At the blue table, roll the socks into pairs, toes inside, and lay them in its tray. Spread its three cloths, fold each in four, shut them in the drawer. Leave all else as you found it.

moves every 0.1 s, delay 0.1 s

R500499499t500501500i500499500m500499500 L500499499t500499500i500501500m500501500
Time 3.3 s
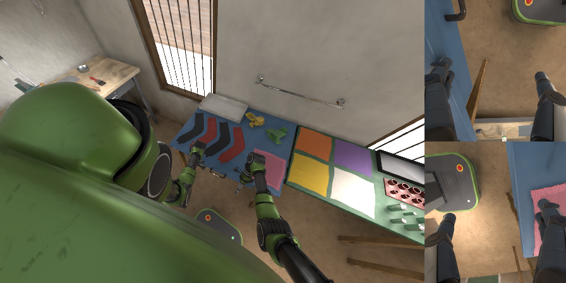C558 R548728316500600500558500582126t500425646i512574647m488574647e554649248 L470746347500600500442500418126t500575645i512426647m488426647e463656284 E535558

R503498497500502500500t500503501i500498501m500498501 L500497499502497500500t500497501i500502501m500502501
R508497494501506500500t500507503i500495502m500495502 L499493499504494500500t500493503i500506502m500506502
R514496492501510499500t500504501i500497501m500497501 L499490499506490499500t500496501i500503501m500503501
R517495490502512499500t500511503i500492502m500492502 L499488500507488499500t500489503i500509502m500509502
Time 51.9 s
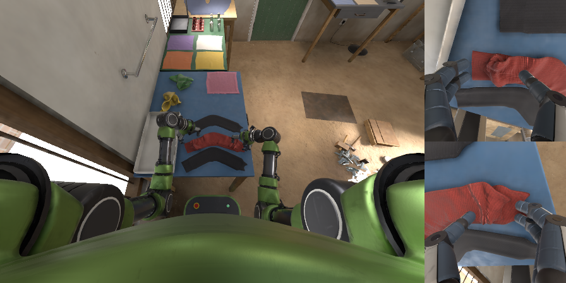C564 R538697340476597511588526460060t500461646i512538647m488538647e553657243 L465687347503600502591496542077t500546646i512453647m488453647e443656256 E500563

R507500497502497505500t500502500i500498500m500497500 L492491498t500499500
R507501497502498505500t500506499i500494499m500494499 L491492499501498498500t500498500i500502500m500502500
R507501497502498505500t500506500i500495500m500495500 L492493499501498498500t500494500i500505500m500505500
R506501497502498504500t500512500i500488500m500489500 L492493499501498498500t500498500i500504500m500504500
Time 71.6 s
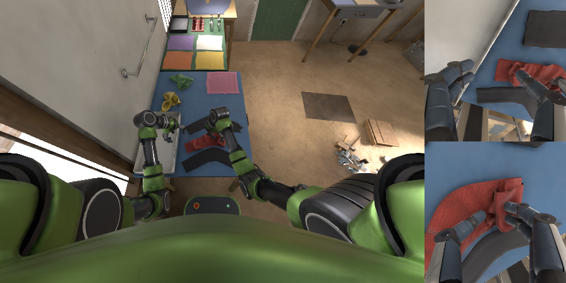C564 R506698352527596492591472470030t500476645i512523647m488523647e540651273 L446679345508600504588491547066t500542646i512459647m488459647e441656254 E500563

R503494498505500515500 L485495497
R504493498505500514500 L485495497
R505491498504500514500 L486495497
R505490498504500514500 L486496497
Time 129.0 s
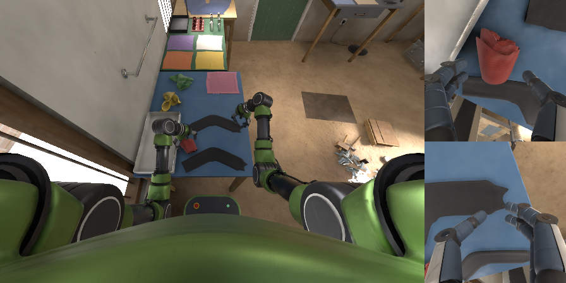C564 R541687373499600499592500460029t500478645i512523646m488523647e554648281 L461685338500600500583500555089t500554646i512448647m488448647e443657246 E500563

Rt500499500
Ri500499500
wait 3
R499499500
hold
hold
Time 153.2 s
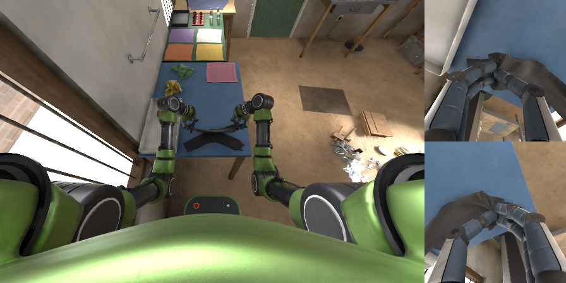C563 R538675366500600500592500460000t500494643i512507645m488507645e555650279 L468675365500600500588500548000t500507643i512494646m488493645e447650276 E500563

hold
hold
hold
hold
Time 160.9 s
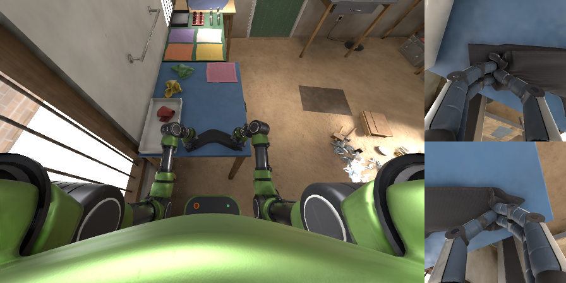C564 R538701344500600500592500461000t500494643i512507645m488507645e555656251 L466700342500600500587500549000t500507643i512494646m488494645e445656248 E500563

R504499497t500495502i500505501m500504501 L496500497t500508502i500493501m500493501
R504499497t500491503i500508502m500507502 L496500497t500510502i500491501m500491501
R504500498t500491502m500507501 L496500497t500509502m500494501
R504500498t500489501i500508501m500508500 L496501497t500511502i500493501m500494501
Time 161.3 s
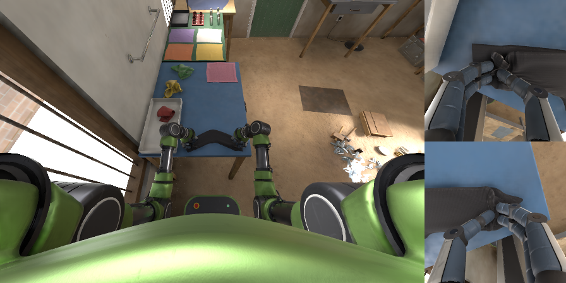C563 R539699345500600500592500461006t500488645i512512646m488511646e554655253 L464699344500600500588500548009t500513644i512487646m488487646e444655250 E500563

R504500498t500491501i500504500m500504500 L496501497t500511501i500494500m500495500
R504500498t500488501i500507500m500506500 L496501497t500512501i500494500m500494500
R503500498t500490501 L496501497t500510501m500495500
R503500497t500490500i500506500m500506500 L496501497t500510501i500496500m500495501
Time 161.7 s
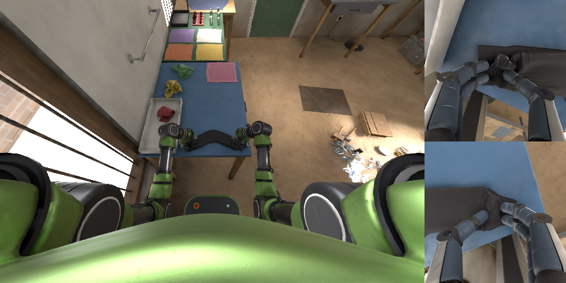C563 R542699347500600501592501460023t500478645i512518646m488518646e556655254 L464699346500600500588500548025t500523645i512481646m488482646e445655252 E500563

R503500497t500493500m500504500
L498501498
Ri500500501m500499500 Lt500503500
Rt500506499i500496499m500496499 L499501499500500500500t500501501m500499500
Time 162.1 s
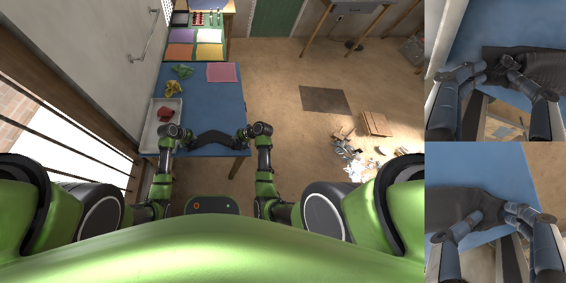C563 R543699347500600501592501461035t500471645i512522646m488522646e556655254 L463698345500600500588500548033t500529645i512478646m488479647e445655251 E500563

Rt500511497i500493498m500492498 Lt500500501
Rt500512497i500492498m500492498 Lt500499501
Rt500509498i500494499 Lt500498500
Ri500496499m500496499 Lt500498500
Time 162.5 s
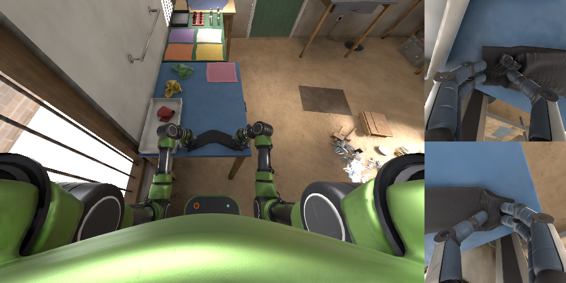C563 R541699344500600500592500461017t500481643i512516645m488515645e554655252 L461699343500600500588500548033t500528646i512478646m488478647e444655249 E500563

Rt500501501i500498500m500498500 Lt500497500
Rt500499502i500500501m500500501 Lt500497500
Rt500497501i500501501 Lt500497500
Rt500498501i500501501m500501501 Lt500497500
Lt500497500
Rt500498501i500501501
hold
Rm500501501
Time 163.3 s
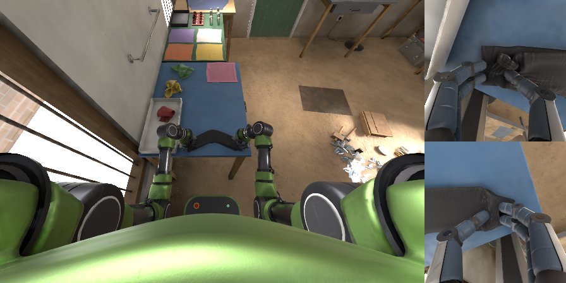C563 R541699344500600500592500461017t500481644i512515646m488515647e554655252 L461699343500600500588500548029t500523646i512478646m488478647e444655249 E500563

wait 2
L500500499t500499499
L500494499
L501486499
L501480499
L501477499t500502501i500499500m500499500
L500478499
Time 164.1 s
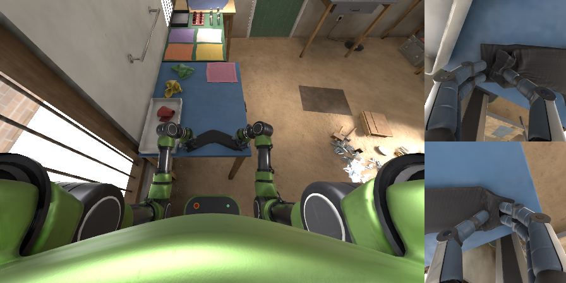C564 R542701342500600500592500461017t500481644i512515646m488515647e555656249 L462697340500600500587500548028t500522645i512478646m488478647e445656246 E500563

L499480498500499500500t500504501i500497500m500497500
L495483496500498500500
L490484493500497500500t500504500i500497500m500497500
L483485490500496500500t500504500i500496500m500496500
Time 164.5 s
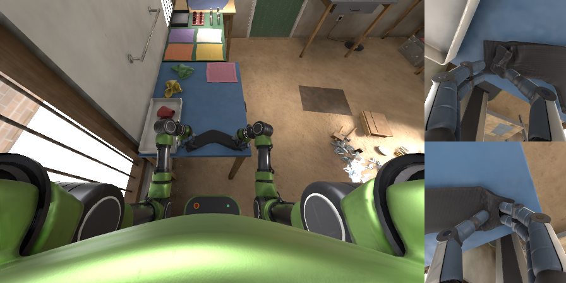C564 R542701342500600500592500461017t500481645i512515646m488515647e555656249 L462690339500600500587500549033t500525646i512475647m488476647e445656247 E500563

L478486486500496500500
L473488482500496500500t500504500i500495500m500495500
L470489479500496500500i500497500
L469491478500495500500t500505500i500495500m500495500
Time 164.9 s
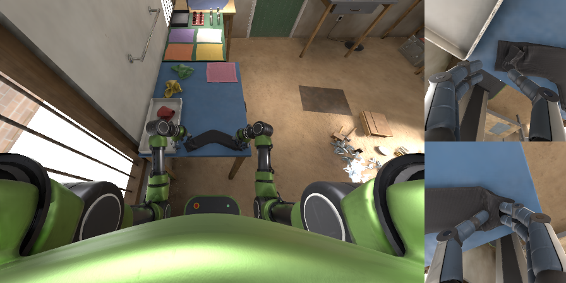C564 R542701342500600500592500461017t500481645i512515646m488515647e555656249 L455685335500600500585500553041t500530646i512471647m488472647e445657244 E500563

L469494478500495500500i500497500
L471496479500495501500t500505500i500495500m500496500
L474498479499495501500
L476499479499495500500t500503500i500496500m500497500
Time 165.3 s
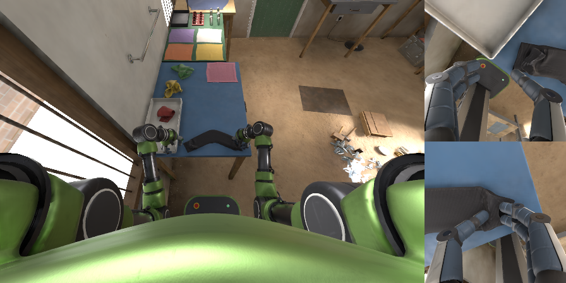C563 R541699344500600500592500461017t500481645i512515646m488515647e554655252 L444681331501600501581499558050t500534646i512467647m488467647e445655240 E500563

L477500479500495500500t500503500i500497500m500496500
L477500479500495500500
L478501478500495501500t500503500i500498500m500497500
L479501478500496501500i500498500
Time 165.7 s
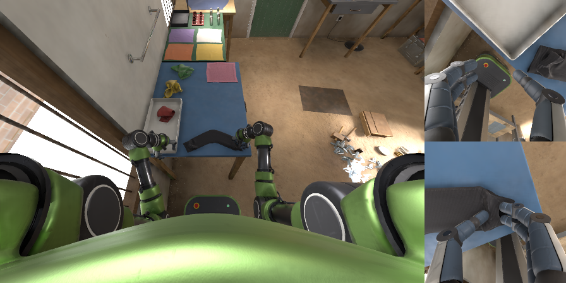C564 R542701342500600500592500461017t500481645i512515646m488515647e555656249 L436682321501600500578499563058t500538646i512463647m488463647e448656232 E500563

L480502478500496500500t500502500i500497500m500498500
L481502479500496500500i500498500
L481503480500496500500t500502500i500498500m500498500
L483503481499496501500
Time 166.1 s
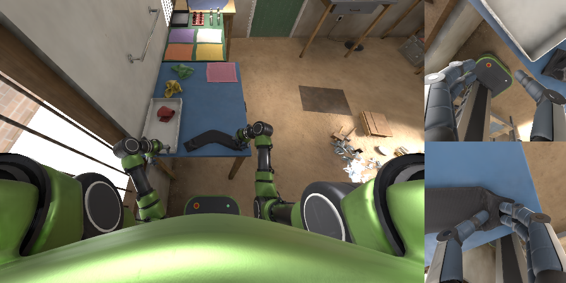C563 R541699345500600500592500461017t500481645i512515646m488515647e554655252 L428682316501600501574499567062t500540646i512461647m488461647e451654231 E500563

L484503481499496501500i500498500m500498500
L486503483
L488503484500497500500
L492502489
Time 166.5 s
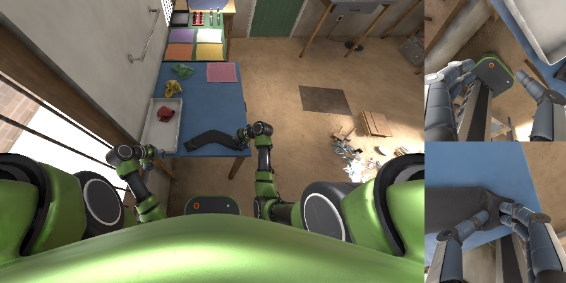C563 R541699345500600500592500461017t500481645i512515646m488515647e554655252 L422683310500600500571500570065t500541646i512460647m488460647e455653228 E500563

hold
hold
hold
R501500499
R501501499
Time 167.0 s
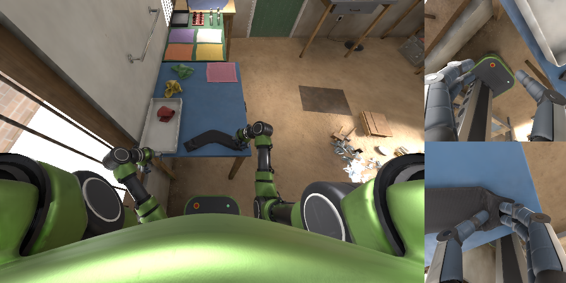C563 R541699345500600500592500461017t500481645i512515646m488515647e554655252 L420683307500600500570500571065t500542646i512459647m488459647e456653228 E500563

hold
hold
Rt500499501
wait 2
R499501500i500501500
R497501501i500502500m500501500
R496501501t500500501i500503500m500502500
R496501501t500503501i500500501m500500501
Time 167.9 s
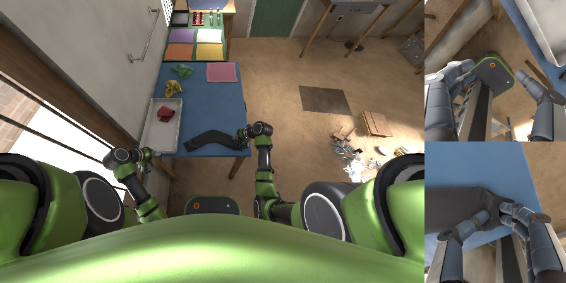C563 R543699347500600501592501461017t500481645i512515646m488515647e556655254 L422683310500600500570500571065t500542646i512459647m488459647e458652230 E500563

R496501501t500501500i500498500m500497499
R496501501t500504499i500494499m500494499
R496501501t500506497i500492497m500491497
R496500501i500493498
